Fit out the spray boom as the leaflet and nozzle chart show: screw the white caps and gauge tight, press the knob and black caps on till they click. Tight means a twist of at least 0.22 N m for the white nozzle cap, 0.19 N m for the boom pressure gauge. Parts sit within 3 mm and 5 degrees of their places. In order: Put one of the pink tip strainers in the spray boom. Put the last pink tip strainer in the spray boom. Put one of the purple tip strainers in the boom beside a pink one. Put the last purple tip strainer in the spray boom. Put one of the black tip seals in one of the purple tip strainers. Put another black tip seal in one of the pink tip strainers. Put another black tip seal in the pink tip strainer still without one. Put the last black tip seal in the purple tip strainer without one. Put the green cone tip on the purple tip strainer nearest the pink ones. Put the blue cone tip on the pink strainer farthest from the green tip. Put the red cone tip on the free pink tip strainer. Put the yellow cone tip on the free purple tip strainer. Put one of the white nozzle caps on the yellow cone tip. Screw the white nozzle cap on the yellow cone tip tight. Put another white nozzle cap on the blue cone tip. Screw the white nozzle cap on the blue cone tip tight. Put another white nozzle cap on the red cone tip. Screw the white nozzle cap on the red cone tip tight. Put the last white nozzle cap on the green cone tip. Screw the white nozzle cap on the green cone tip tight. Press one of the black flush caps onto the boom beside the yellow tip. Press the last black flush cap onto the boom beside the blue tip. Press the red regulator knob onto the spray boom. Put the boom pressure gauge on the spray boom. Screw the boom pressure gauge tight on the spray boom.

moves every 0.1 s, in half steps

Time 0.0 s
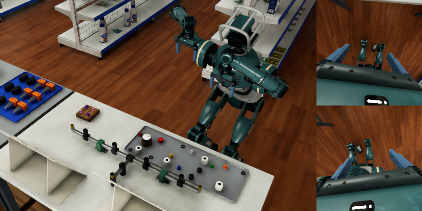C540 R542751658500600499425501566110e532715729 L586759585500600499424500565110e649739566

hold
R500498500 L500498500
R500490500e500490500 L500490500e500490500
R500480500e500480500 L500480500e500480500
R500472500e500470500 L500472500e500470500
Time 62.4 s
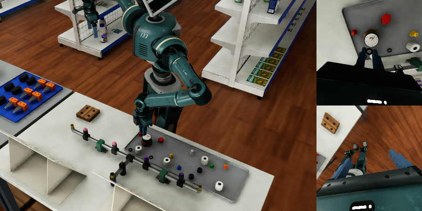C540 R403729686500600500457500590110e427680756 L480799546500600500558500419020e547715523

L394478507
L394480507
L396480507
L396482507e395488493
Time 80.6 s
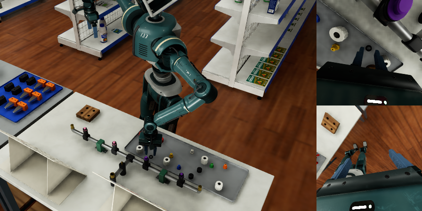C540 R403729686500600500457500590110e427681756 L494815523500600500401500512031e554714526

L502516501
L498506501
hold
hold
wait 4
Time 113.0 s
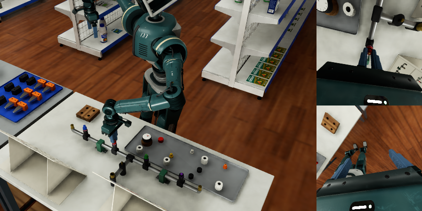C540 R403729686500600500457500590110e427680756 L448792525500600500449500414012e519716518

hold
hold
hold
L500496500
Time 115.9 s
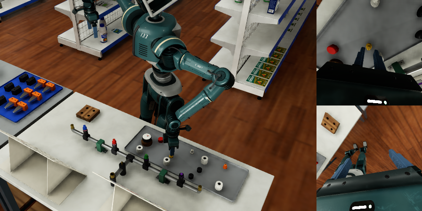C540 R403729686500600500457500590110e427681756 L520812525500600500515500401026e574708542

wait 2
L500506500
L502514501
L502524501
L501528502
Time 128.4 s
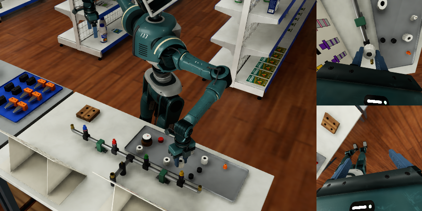C540 R403729686500600500457500590110e427681756 L528783482500600500584500554033e571704539

L493506498500490500500
L498502499500496500500
hold
hold
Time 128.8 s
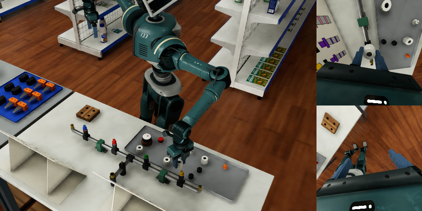C540 R403729686500600500457500590110e427681756 L527783482500600500581500558033e570704538

hold
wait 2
L508504492
L514508482
L515516479
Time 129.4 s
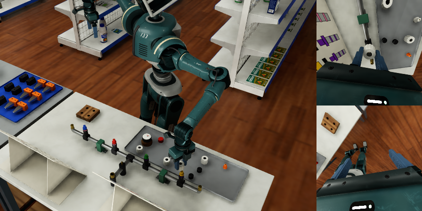C540 R403729686500600500457500590110e427681756 L529785479500600500581500558033e569705537

L514520482
L508524490
L503528495
L500530500
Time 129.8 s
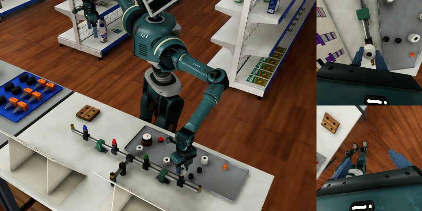C540 R403729686500600500457500590110e427681756 L530790477500600500581500558033e567706536

L500530500
L500528500
L500522500
L500512500
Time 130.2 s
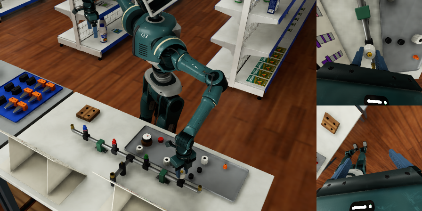C540 R403729686500600500457500590110e427681756 L530795477500600500581500558033e565706534

hold
hold
hold
L501506504500546500500
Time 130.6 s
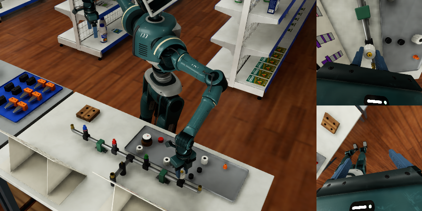C540 R403729686500600500457500590110e427681756 L530795477500600500583500555033e565707534

L501506504500592500500e505506503
L501506504500612500500
L501506504500614500500
L503506503500614500500
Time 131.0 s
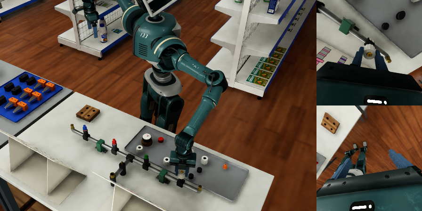C540 R403729686500600500457500590110e427680756 L530795477500600499597500478033e566707534

L503504503502614499500e502504501
L503504503502612499500
L503504503500614500500
L505504503499614498500e502502501
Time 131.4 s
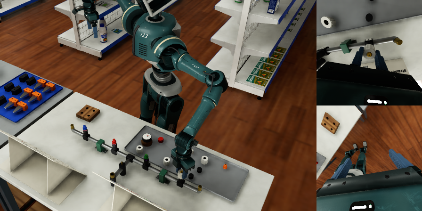C540 R403729686500600500457500590110e427680757 L530795477499600499550500413033e566707534

L505504503501614498500
L505502503501614498500
L504502501499612498500e502508499
L504502501499612498500
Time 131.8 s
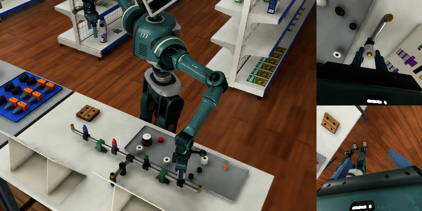C540 R403729686500600500457500590110e427681756 L530795477499600500470500405033e566708535

L504502501499614498500
L504502501499614498500
L504502499499614498500
L504502499499612498500e502504501
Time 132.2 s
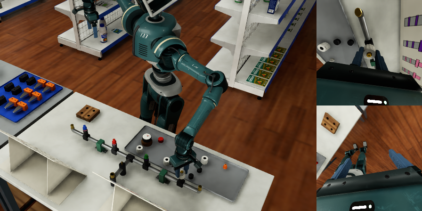C540 R403729686500600500457500590110e427681756 L530795478500600500409500458033e566708534

L504502499499612498500
L504502499499614498500
L504502499499606498500e502504501
L502502499499566498500
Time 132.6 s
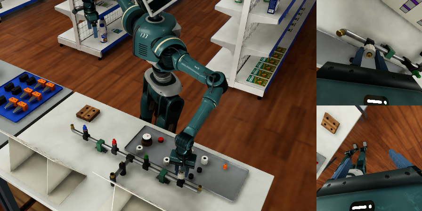C540 R403729686500600500457500590110e427681756 L530796478500600500406500534033e566709535

L502502499500524500515
L502502499500504500509
hold
hold
hold
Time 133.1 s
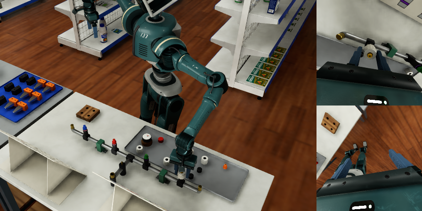C540 R403729686500600500457500590110e427681756 L531796478500600500407500538042e567709535

hold
L499500498500456500500
L500500500500410500500
L500500500500392500500
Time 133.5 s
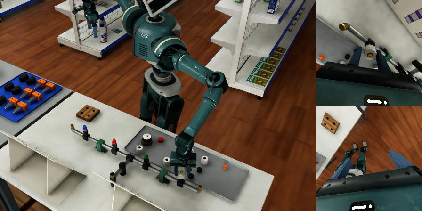C540 R403729686500600500457500590110e427681756 L530796478500600500400500497042e566709535

L500500500498394501500e502504499
L498500501498392501500
L500500500500392500500
L500500500500392500500
